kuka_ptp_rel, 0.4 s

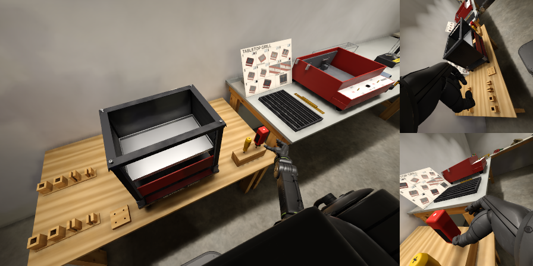R joints -5 11 37 75 10 -7 76, 446 -561 199, 91 0 -42, 1 -100 0, 65, tips 12 2 105, 17 79 107, 3 79 105, -11 80 102, -23 80 90. L joints 47 119 -66 101 148 -61 -98, 314 512 490, 17 5 -98, -46 89 -3, 8, tips 14 -25 90, 14 -55 92, 5 -37 62, -8 -33 55, -18 -33 50. Torso joints 831. Base. Head -23 49. Camera 123 -30 858, 60 -26 -75, -40 -92 0

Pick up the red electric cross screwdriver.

R: PTP_REL {A1 2.42, A2 0.43, A3 -0.31, A4 -3.52, A5 -0.57, A6 1.36, A7 -0.52}
R: GRIP(68.0)
L: GRIP(8.6)
